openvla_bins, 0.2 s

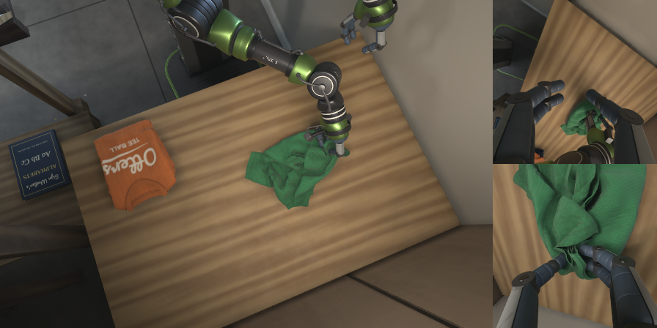R 241 -52 924, 10 40 91, -45 -80 40, 15, tips 0 -17 145, 12 15 146, -12 15 146. L 289 -312 812, 3 24 97, 73 66 -18, 32, tips 0 25 146, 12 -24 147, -12 -24 146. Base. Camera 973, 0 -19 -98

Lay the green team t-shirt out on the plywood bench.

130 127 129 130 126 128 79 128 128 128 128 131 129 128 130 128 128 128 128 128 128 128 66 128 128 128 128 128 128 128 128 128 128 128 128
